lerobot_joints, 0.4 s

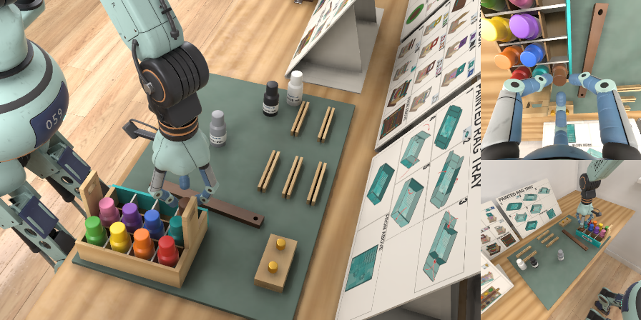R joints 24 30 102 5 40 -80, 441 -209 117, 1 0 -100, 62 79 0, 30, tips 0 -24 146, 20 11 146, -20 12 146. Torso joints 270. Base. Camera 676 -772 821, -17 68 -72, 97 26 2
{"j1.pos": 24.5, "j2.pos": 30.0, "j3.pos": 102.3, "j4.pos": 5.4, "j5.pos": 39.8, "j6.pos": -80.2, "grip.pos": 21, "thumb_x.pos": 0.0, "thumb_y.pos": -23.7, "thumb_z.pos": 146.1, "index_x.pos": 19.9, "index_y.pos": 11.5, "index_z.pos": 145.7, "middle_x.pos": -19.7, "middle_y.pos": 11.7, "middle_z.pos": 145.8, "t1.pos": 269.5, "forward.pos": 0.0, "left.pos": 0.0, "turn_left.pos": 0.0}

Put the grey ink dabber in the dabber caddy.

{"j1.pos": 16.6, "j2.pos": 22.9, "j3.pos": 108.1, "j4.pos": 3.6, "j5.pos": 40.7, "j6.pos": -71.0, "grip.pos": 26, "thumb_x.pos": 0.0, "thumb_y.pos": -26.5, "thumb_z.pos": 147.1, "index_x.pos": 22.3, "index_y.pos": 12.8, "index_z.pos": 146.2, "middle_x.pos": -22.6, "middle_y.pos": 12.7, "middle_z.pos": 146.4, "t1.pos": 269.5, "forward.pos": 0.1, "left.pos": 0.1, "turn_left.pos": 0.0}
